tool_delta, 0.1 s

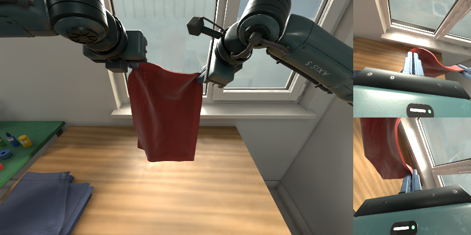R 71 149 417, -28 67 69, 19 -66 72, 3. L -114 109 409, 4 54 84, 100 -1 -4, 3. Base. Head 0 34. Camera 1411, 0 57 82, 100 0 0

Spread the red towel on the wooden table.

R499512486499490491497 L500498502503500498497 B500500500
